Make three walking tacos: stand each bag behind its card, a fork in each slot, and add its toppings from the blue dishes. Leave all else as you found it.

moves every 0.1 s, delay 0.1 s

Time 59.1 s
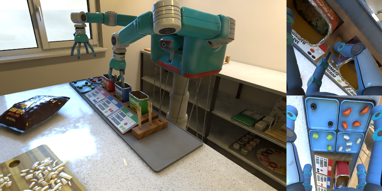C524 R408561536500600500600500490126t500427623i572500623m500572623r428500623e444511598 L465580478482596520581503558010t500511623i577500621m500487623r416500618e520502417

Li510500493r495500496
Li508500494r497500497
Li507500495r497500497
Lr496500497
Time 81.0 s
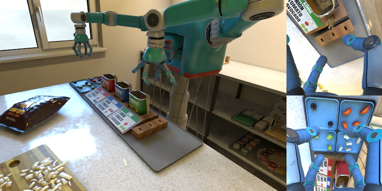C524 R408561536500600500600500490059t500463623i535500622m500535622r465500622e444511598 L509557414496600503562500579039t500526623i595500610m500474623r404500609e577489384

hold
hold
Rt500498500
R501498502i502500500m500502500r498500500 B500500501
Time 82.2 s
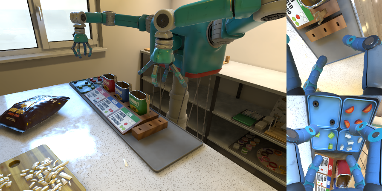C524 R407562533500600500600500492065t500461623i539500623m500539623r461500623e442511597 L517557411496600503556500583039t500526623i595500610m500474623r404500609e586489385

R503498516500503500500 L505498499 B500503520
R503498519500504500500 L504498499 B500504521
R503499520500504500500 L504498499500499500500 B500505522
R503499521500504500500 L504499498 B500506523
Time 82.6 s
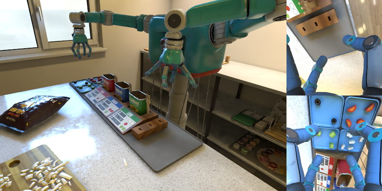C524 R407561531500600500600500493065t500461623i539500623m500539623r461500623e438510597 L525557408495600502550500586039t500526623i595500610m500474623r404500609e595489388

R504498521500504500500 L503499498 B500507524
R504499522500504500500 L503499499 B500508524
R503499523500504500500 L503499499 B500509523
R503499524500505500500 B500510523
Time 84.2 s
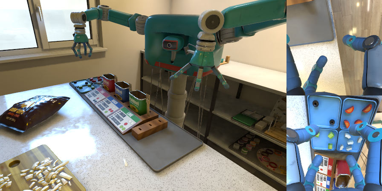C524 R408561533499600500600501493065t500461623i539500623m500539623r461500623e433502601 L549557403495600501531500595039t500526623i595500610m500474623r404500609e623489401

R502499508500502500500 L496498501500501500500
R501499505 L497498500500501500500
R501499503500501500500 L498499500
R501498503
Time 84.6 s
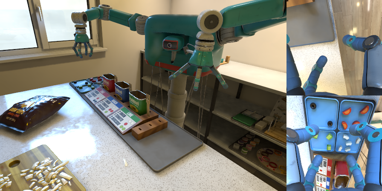C524 R408561535500600500600500491065t500461623i539500623m500539623r461500623e434501603 L548557403495600501532500595039t500526623i595500610m500474623r404500609e622489401

hold
L500498501
hold
L500499500500501500500
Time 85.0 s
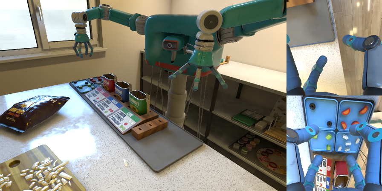C524 R408561536500600500600500491065t500461623i539500623m500539623r461500623e434501603 L548557403495600501532500595039t500526623i595500610m500474623r404500609e622489401

R501499501
R501499501t500502500i498500500m500498500r502500500 L501499501500500500500 B500500500
R507504498500499500500t500503499i496500499m500496499r504500499
R517511495500497500500t500501500i499500500m500499500r501500500
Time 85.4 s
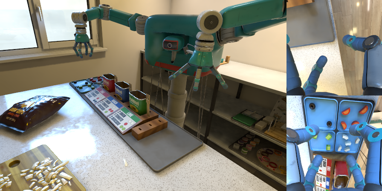C524 R409562535500600500600500491063t500462623i538500623m500538623r462500623e435501604 L549557404496600501532500595039t500526623i595500610m500474623r404500609e622489402

R520517494500497500500t500501500i498500500m500498500r502500500 L499498500
R520519492500497500500t500505499i493500499m500493499r507500499 L497499499
R521517492500497500500t500505500i495500500m500495500r505500500 L498499500
R523517493500496500500i496500500m500496500r504500500
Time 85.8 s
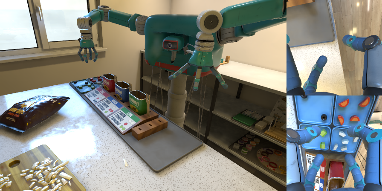C524 R417569532500600500600500496055t500465623i534500622m500534622r466500623e433503602 L548557403496600501532500595039t500526623i595500610m500474623r404500609e622489402

R522517492500496500500t500504501i497500501m500497501r503500501
R521517491499497500500t500504501i496500501m500496501r504500501
R521518491499497500500t500505500i496500500m500496500r504500500 L501499501
R522518491500497500500t500505500i495500500m500495500r505500500 L502499501
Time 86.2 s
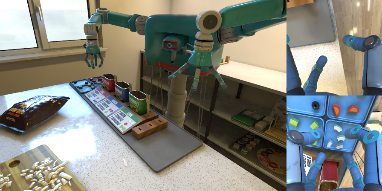C524 R426577528500600500600500501046t500470623i530500623m500530623r470500623e431507599 L547557403495600501533500594039t500526623i595500610m500474623r404500609e621489401

R522517490500497500500t500506500i494500500m500495500r506500500
R521517490500496500500t500505500m500495500 L502498501
R520516491t500505500i495500500m500495500r505500500
R519515493500497500500t500503499i496500499m500496499r504500499
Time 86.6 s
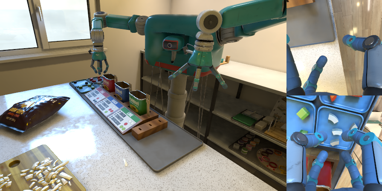C524 R435586524500600500600500506035t500477623i524500623m500525623r476500623e428513594 L548557403495600501533500594039t500526623i595500610m500474623r404500609e622489401

R513510495t500501500i499500500m500499500r501500500 L501499500
R506503498t500502499i497500499m500497499r503500499
Rt500500501i499500500m500500501r501500500
Rt500502499i497500499m500497499r503500499
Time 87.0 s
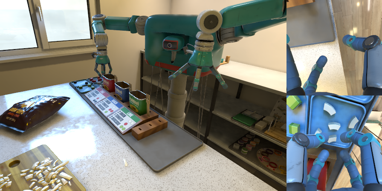C524 R440590522500600500600500508029t500479623i521500623m500522623r479500623e427517590 L548557403495600501533500594039t500526623i595500610m500474623r404500609e622489401

Rt500500501i500500501m500499500r500500501
hold
R500499501t500499500
R499499501
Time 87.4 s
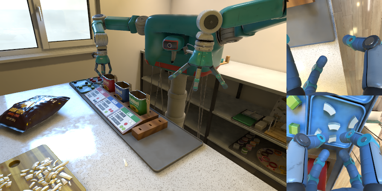C524 R440590522500600500600500508028t500480624i521500623m500520623r479500624e427517591 L548557403495600501533500594039t500526623i595500610m500474623r404500609e622489401

hold
hold
R498511503500500499500r500500499
R495522504
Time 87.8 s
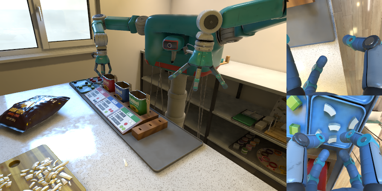C524 R439590522500600500600500508028t500479623i521500624m500520623r479500624e427517591 L548557403495600501533500594039t500526623i595500610m500474623r404500609e622489401

R495526504
R497524503
R499519502
R500513501e499504497
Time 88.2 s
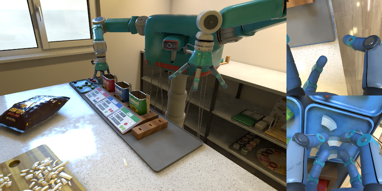C524 R437601524501600500600499508028t500479623i521500624m500520623r479500623e427522591 L548557403495600501533500594039t500526623i595500610m500474623r404500609e622489401

R500506500
hold
Ri500500499
Rt500508500i494500499m500492500r507500500
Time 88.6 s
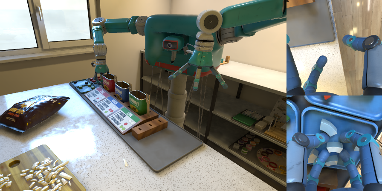C524 R437604524500600500600500508028t500479623i521500624m500520623r479500623e426523590 L548557403495600501533500594039t500526623i595500610m500474623r404500609e622489401

Rt500510500m500490500r510500500
Rt500505500i495500500m500496500
Ri495500500r502500500
Rt500499499i495500500r499500499
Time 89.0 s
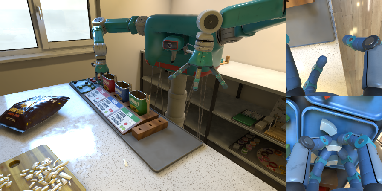C524 R437604524500600500600500508018t500485624i516500623m500516624r485500624e426523590 L548557403495600501533500594039t500526623i595500610m500474623r404500609e622489401

Rt500501499i497500500m500499499r501500499
Rt500505498i496500497m500493497r509500496
Ri498500498m500494498r509500497
Ri498500498
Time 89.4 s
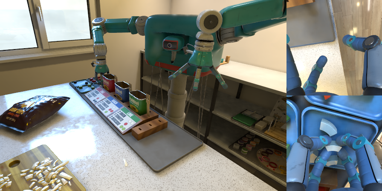C524 R437604524500600500600500508017t500485623i513500623m500515623r485500623e426523590 L548557403495600501533500594039t500526623i595500610m500474623r404500609e622489401

hold
hold
R501483501500502500500i497500499
R501467500500504500500
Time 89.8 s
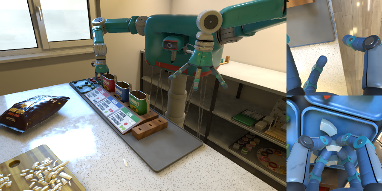C524 R437604524501600500600499508016t500485623i514500622m500515623r485500623e426523590 L548557403495600501533500594039t500526623i595500610m500474623r404500609e622489401

R503456496500505500500
R506452491500506500500
R511455480500507500500
R517464469500507500500
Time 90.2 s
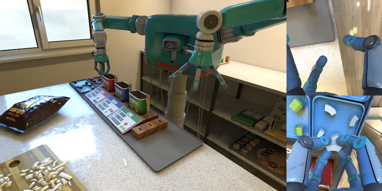C524 R439585521500600500600500499016t500485623i514500623m500515623r485500623e427515591 L548557403495600501533500594039t500526623i595500610m500474623r404500609e622489401

R522473460500507500500
R524479457500507500500
R524487456500506500500
R523495459500506500500
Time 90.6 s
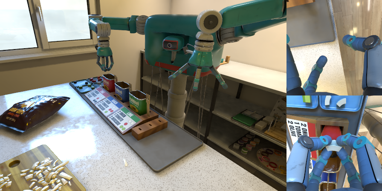C524 R448574503500600500599500489016t500485623i514500623m500515623r485500623e423516574 L548557403495600501533500594039t500526623i595500610m500474623r404500609e622489401

R516509473499505500500e501510468
R507520489499504500500e501509487
R502516498e501508495 L500498502
hold
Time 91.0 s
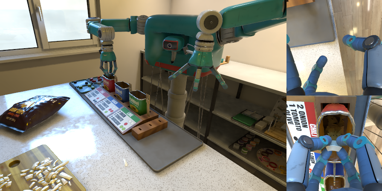C524 R453579493500600500598500482016t500485623i514500623m500515623r485500623e423520559 L548557403495600501533500594039t500526623i595500610m500474623r404500609e622489401

hold
R500499501
Rt500503499i498500499m499496499r505500498
Rt500501500i499500500m500499500r502500500
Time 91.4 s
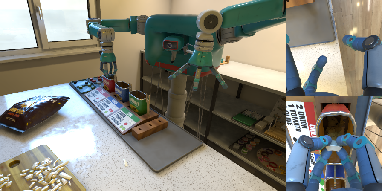C524 R453580492500600499598500482016t500485623i514500623m500515623r485500623e423521558 L548557403495600501533500594039t500526623i595500610m500474623r404500609e622489401

Rt500499500i501500500m500501500r499500500
Rt500498500i502500500m500502500r498500500
Rt500497500i504500500m500504500r497500500
Rt500497500
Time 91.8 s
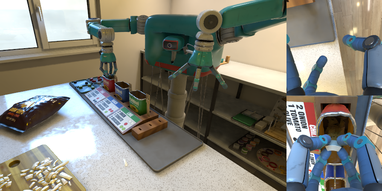C524 R453580493500600499598500482020t500483623i515500623m500516623r483500624e423521559 L548557403495600501533500594039t500526623i595500610m500474623r404500609e622489401

Rr498500500
Ri502500500r498500499
R500496501
R498484505
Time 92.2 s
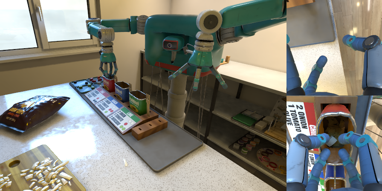C524 R453580493500600499598500482025t500481623i518500623m500519624r481500623e423521559 L548557403495600501533500594039t500526623i595500610m500474623r404500609e622489401

R494475510i501500501
R484485523i501500500
R474501536t500499499i501500500m500501499r499500500
R470512542501500500500t500499500i501500500m500501500
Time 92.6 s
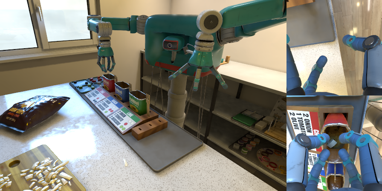C524 R448574500500600499598500482025t500481623i519500623m500519624r480500623e423516565 L548557403495600502533500594039t500526623i595500610m500474623r404500609e622489401

R469516541m500502500r499500500
R470517540t500499500i501500500
R472518538m500501500
R480523528
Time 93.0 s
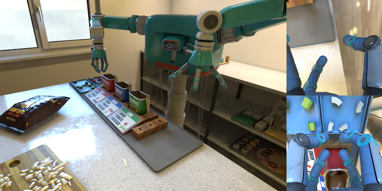C524 R435581518500600500598500482028t500480623i520500623m500521623r480500623e426514586 L548557403495600501533500594039t500526623i595500610m500474623r404500609e622489401

R489526515
R496517505
hold
hold
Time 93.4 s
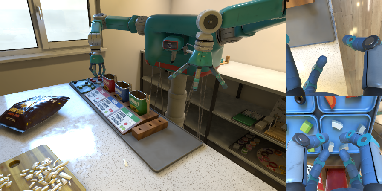C524 R430590524500600500598500482028t500479623i520500623m500521623r479500623e428515593 L548557403495600501533500594039t500526623i595500610m500474623r404500609e622489401

hold
hold
hold
hold
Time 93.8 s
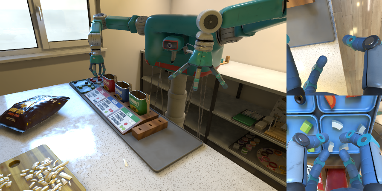C524 R430590524500600500598500482028t500479623i520500623m500521623r479500623e428515593 L548557403495600501533500594039t500526623i595500610m500474623r404500609e622489401

R501499500
hold
hold
hold
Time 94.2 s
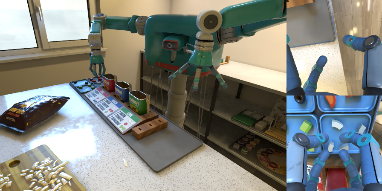C524 R431590524500600500598500482028t500479623i520500623m500521623r479500623e428516593 L548557403495600501533500594039t500526623i595500610m500474623r404500609e622489401

R500510503500497500500i501500500r499500500
R499522506500494500500
R498526506499494500500
R499524504499496500500e499507497
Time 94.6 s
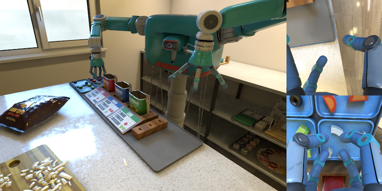C524 R430596525500600500599500488028t500479623i521500623m500521623r479500623e428518593 L548557403495600501533500594039t500526623i595500610m500474623r404500609e622489401

R500519502500498500500e499508497
R500512500e499507497
R501506501
hold
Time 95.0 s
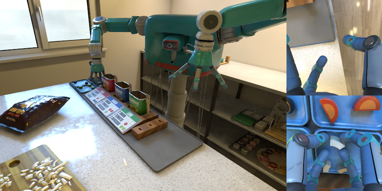C524 R430604526500600500600500490028t500479623i521500623m500521623r479500623e427521592 L548557403495600501533500594039t500526623i595500610m500474623r404500609e622489401

hold
Rt500504500i496500500m500496500r504500500
Rt500510500i490500500m500495500r511500500
Rt500506500m500495500
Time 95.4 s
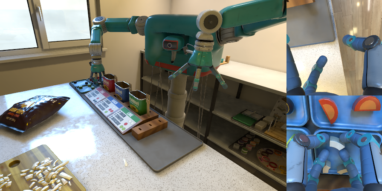C524 R430604526500600500600500490025t500481623i520500623m500519623r480500623e427521592 L548557403495600501533500594039t500526623i595500610m500474623r404500609e622489401

Rt500505500i495500500m500494500r506500500
Rt500502499i498500498m500496498r502500498
Rt500504498i495500497m500493497r504500497
hold
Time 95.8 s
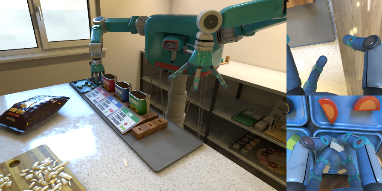C524 R430604526500600500600500490018t500486624i515500623m500517624r488500622e427521592 L548557403495600501533500594039t500526623i595500610m500474623r404500609e622489401

Rm500494497
Rt500504498i494500497
hold
hold
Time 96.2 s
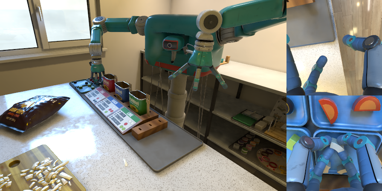C524 R430604526500600500600500490017t500486623i515500623m500516623r491500621e427521592 L548557403495600501533500594039t500526623i595500610m500474623r404500609e622489401

R501483500m500494497
R503466497500501500500
R511459487
R520460476500502500500
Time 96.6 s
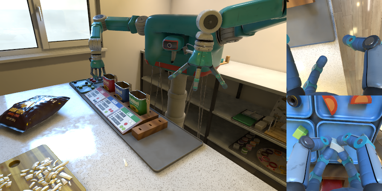C524 R431595524500600500599500489017t500486623i515500623m500516623r491500621e427518593 L548557403495600501533500594039t500526623i595500610m500474623r404500609e622489401

R524462469
R526464467500502500500
R527465466500502500500
R527468466500502500500
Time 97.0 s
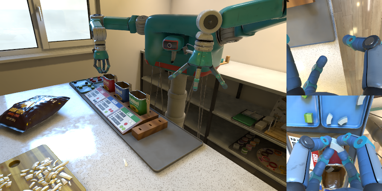C524 R441579510500600500599500486017t500486623i515500623m500516623r491500621e425516582 L548557403495600501533500594039t500526623i595500610m500474623r404500609e622489401

R526479466500502500500
R525494469500502500500
R516512480500502500500
R506523492e501513488
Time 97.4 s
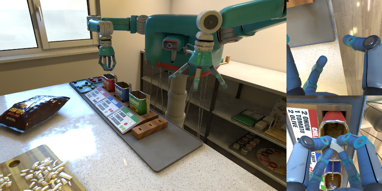C524 R452573496500600500599500484017t500486623i515500623m500516623r491500621e423517564 L548557403495600501533500594039t500526623i595500610m500474623r404500609e622489401

R502518500e500508499
Ri495500498r502500499e500503501
hold
R500498500
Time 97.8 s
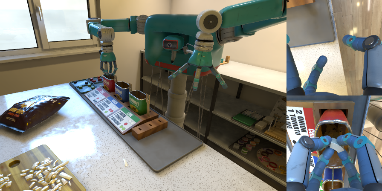C524 R453579495500600500599500483017t500486623i515500623m500516623r491500621e423520561 L548557403495600501533500594039t500526623i595500610m500474623r404500609e622488401

Rt500503498i496500498m500495498r501500499
Rt500501500i499500500m500498500r501500500
Rt500499500i501500500m500501500r499500500
Rt500498500i502500500m500502500r497500500
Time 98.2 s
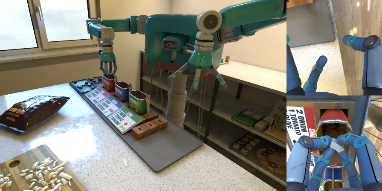C524 R453579495500600500599500483018t500486623i515500623m500517623r491500621e423520561 L548557403495600501533500594039t500526623i595500610m500474623r404500609e622488401

Rt500497499i503500499m500503499r496500500
Rt500497500i503500500m500503500
Rt500497500r496500501
Rm500500501r495500501
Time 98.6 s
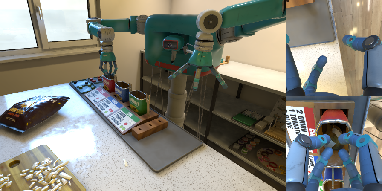C524 R453579495500600500599500483024t500483623i518500623m500519623r488500621e423520561 L548557403495600501533500594039t500526623i595500610m500474623r404500609e622488401

R500497501r495500502
R498485503t500499500m500499500r495500502
R495476508t500499500i501500500m500500499r496500501
R485485520r497500501
